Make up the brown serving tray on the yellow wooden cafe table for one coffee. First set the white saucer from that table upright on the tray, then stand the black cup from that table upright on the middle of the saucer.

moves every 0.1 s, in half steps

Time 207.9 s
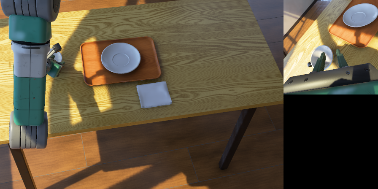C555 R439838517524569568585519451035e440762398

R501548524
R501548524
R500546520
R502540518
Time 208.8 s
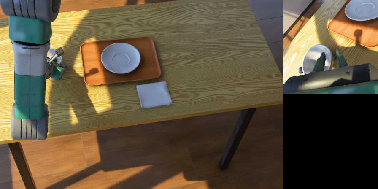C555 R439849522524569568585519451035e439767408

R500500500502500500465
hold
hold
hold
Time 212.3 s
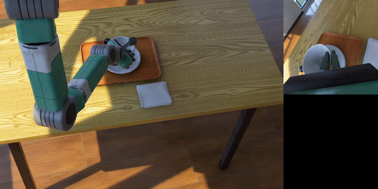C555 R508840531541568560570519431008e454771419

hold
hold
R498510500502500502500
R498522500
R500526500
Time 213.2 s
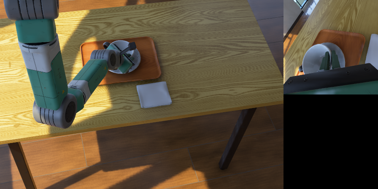C555 R507847531541568561570520431008e454772422

R500502500
hold
hold
R500498500
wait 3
R500500500500500500522
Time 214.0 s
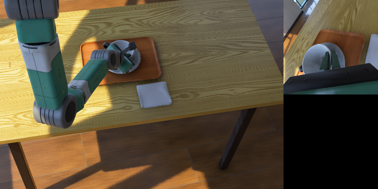C555 R507847531541568561570520431010e454772422

hold
hold
hold
R500496498
R496484493
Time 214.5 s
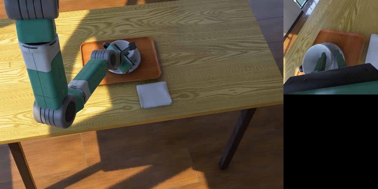C555 R507846531541568561570520431030e454772422

R492466483500500500503
R490444474
R488424466500500500526
R487412460
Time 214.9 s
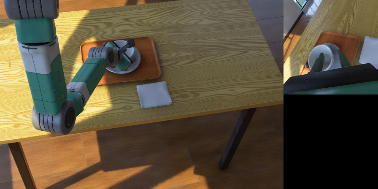C555 R506837527541568561570520431054e454769414

R485410458500500500516
R487414460
R489424468
R492444475
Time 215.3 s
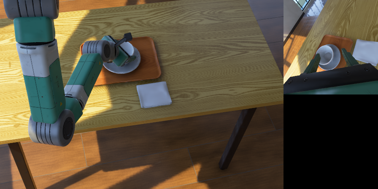C555 R503820519541568561569520431070e455764402

R495462485
hold
hold
R500500500
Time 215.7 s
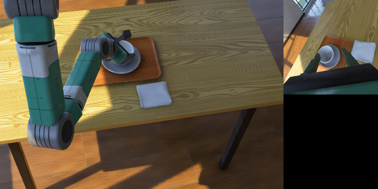C555 R502816517541568561570520431070e455762399

hold
hold
hold
hold
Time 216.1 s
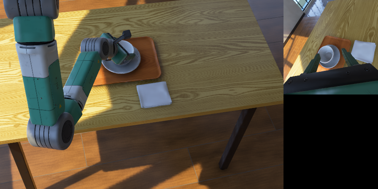C555 R502816517541568561570520431070e455762399

hold
hold
hold
hold
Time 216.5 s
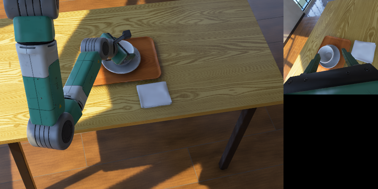C555 R502816517541568561570520431070e455762399

done
